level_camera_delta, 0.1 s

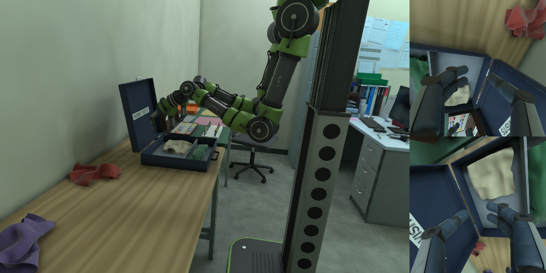R -151 344 1340, -30 95 7, 87 31 -38, 31, tips 0 -25 145, 12 24 146, -12 24 147. L -189 344 1124, -30 94 15, -95 -31 3, 34, tips 0 26 146, 12 -25 147, -12 -25 147. Base. Camera 1356, 1 31 95, 100 -5 0

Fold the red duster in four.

R500500500500500500501t500499500i500501500m500501500 L500500500500500500501t500500500i500500500m500500500 B500554501
